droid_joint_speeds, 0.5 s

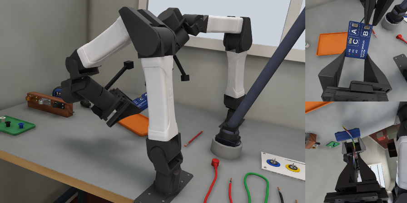R joints 67 14 79 42 91 -5, 251 135 208, 29 65 -70, -94 34 -7, 9. L joints -2 12 113 79 43 47, 281 161 131, -25 -74 -62, -89 43 -15, 55. Camera -173 797 409, 49 -81 -31, -83 -55 10

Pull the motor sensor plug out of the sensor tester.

[-0.01, 0.00, 0.03, 0.05, 0.00, -0.15, 0.92, -0.12, 0.23, -0.36, 0.26, 0.43, -0.59, 0.41]
